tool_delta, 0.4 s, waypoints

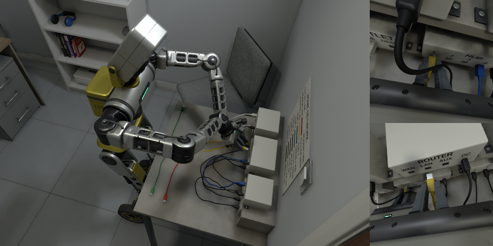R 286 1126 730, 62 76 -18, -28 0 -96, 14. L 337 1239 828, 68 71 -19, -28 0 -96, 14. Base. Camera 1285, 1 79 61, 100 -1 0

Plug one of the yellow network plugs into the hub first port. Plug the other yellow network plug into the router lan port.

R500500501500500500486 L511500510500501500486 B500500500
